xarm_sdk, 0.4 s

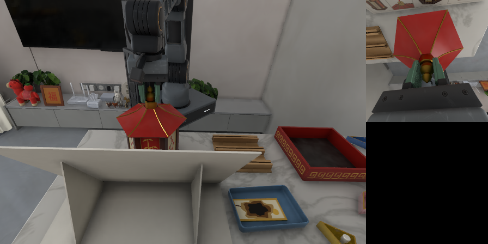R 335 -322 228, 0 0 -100, -57 -82 0, 27. Base. Camera 744 -574 462, -61 56 -56, 66 75 4
arm.set_servo_cartesian([335.5, -322.2, 228.0, -179.9, -0.2, -35.0])
arm.set_gripper_position(241)
base.move(0.0, 0.0, 0.0)

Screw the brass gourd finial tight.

arm.set_servo_cartesian([335.4, -322.2, 226.0, -179.9, -0.1, -34.9])
arm.set_gripper_position(404)
